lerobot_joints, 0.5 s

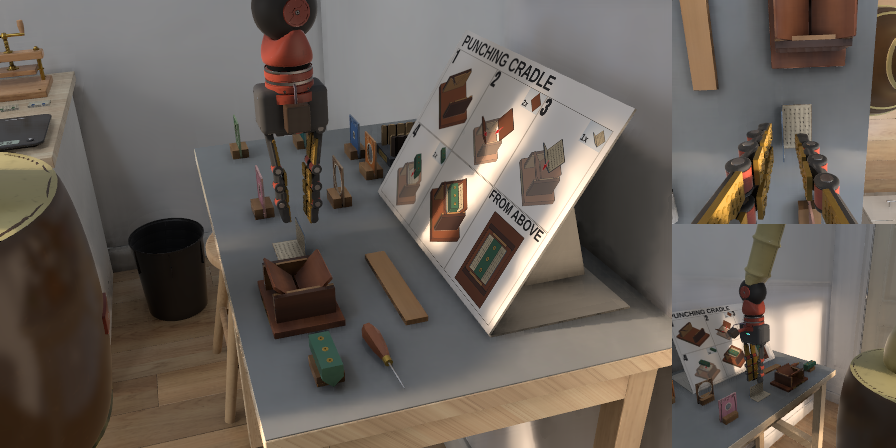R joints -10 20 26 113 1 22 101, 480 84 73, -1 0 -100, -100 2 1, 24. Torso joints 254. Camera 298 -777 509, 23 85 -47, 96 -29 -4
{"j1.pos": -10.4, "j2.pos": 19.6, "j3.pos": 26.2, "j4.pos": 112.7, "j5.pos": 0.5, "j6.pos": 21.6, "j7.pos": 101.0, "grip.pos": 18, "t1.pos": 254.0}

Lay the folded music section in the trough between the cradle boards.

{"j1.pos": -10.8, "j2.pos": 21.9, "j3.pos": 27.6, "j4.pos": 111.6, "j5.pos": -0.9, "j6.pos": 18.8, "j7.pos": 102.7, "grip.pos": 0, "t1.pos": 254.0}
